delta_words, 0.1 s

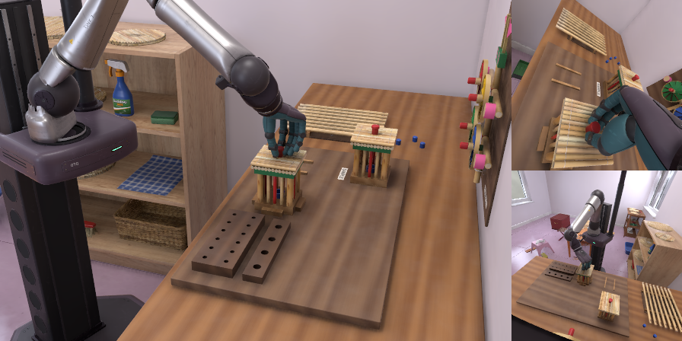R 55 523 1150, 3 100 3, 63 -4 77, 8, tips 15 29 125, 21 54 125, 4 50 126, -13 47 122, -27 49 109. Base. Camera 684, 0 45 89, 100 0 0

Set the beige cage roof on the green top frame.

R right 0 tipaway 0 close 8t501507499i499496499m500498499r500500500l500500500 B500500500
